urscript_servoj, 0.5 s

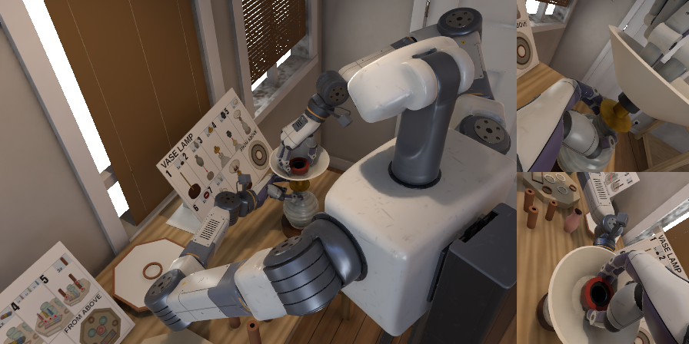R joints 110 50 -117 120 103 -38 -12, 450 -97 258, 0 0 -100, 28 96 0, 48, tips 15 15 124, 24 79 125, 7 78 125, -10 40 60, -21 40 54. L joints 47 28 -75 86 132 -35 -7, 453 -94 157, -60 -74 -31, -77 63 0, 36, tips 15 -20 124, 24 -69 126, 6 -72 125, -10 -43 56, -22 -42 51. Torso joints 771. Base. Camera -247 485 1066, 62 -40 -67, -61 -79 -9
servoj([1.9137, 0.8729, -2.0407, 2.0905, 1.7909, -0.6558, -0.2056]) # right
rq_move(127) # right
set_thumb([0.015, 0.015, 0.124]) # right
set_index([0.024, 0.079, 0.125]) # right
set_middle([0.007, 0.078, 0.125]) # right
set_ring([-0.010, 0.040, 0.060]) # right
set_little([-0.021, 0.040, 0.054]) # right
servoj([0.8263, 0.4928, -1.3033, 1.4975, 2.2985, -0.6133, -0.1193]) # left
rq_move(160) # left
set_thumb([0.015, -0.020, 0.124]) # left
set_index([0.024, -0.069, 0.126]) # left
set_middle([0.006, -0.072, 0.125]) # left
set_ring([-0.010, -0.043, 0.056]) # left
set_little([-0.022, -0.042, 0.051]) # left
set_torso([0.771])
set_base([0.000, 0.000, 0.0000])

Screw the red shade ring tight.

servoj([1.8737, 0.8490, -1.9771, 2.2968, 1.0286, -0.9227, 1.0755]) # right
rq_move(166) # right
set_thumb([0.017, 0.040, 0.119]) # right
set_index([0.023, 0.066, 0.123]) # right
set_middle([0.006, 0.065, 0.122]) # right
set_ring([-0.010, 0.041, 0.057]) # right
set_little([-0.021, 0.041, 0.051]) # right
servoj([0.8289, 0.4939, -1.3065, 1.4989, 2.2976, -0.6117, -0.1131]) # left
rq_move(200) # left
set_thumb([0.021, -0.045, 0.118]) # left
set_index([0.022, -0.057, 0.122]) # left
set_middle([0.005, -0.059, 0.121]) # left
set_little([-0.021, -0.041, 0.051]) # left
